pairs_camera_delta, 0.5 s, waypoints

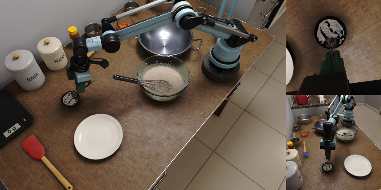R -248 -25 904, -21 62 76, -45 -75 49, 5. Camera 805, 0 -55 -84

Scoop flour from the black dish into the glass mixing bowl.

position x=-1 y=+7 z=+11 rotation rx=-5.7 ry=-8.8 rz=+5.8 grip=-5
